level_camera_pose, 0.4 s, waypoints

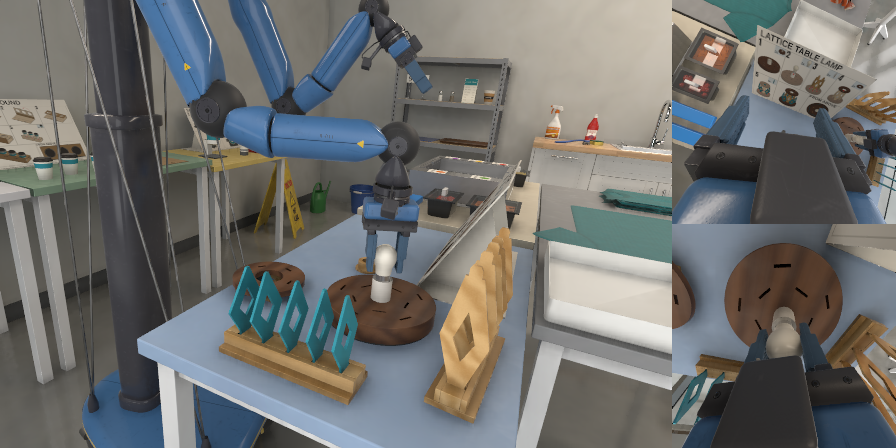R 111 302 702, 0 100 0, 100 0 1, 44. L 222 -27 1071, 64 76 -15, -23 0 -97, 94. Camera 409, 2 31 95, 100 -7 0
R528575425500600500600500501044 L555493518564576485477500403094

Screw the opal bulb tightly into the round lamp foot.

R528576425500600500564500423040 L556493518564576485477500403094
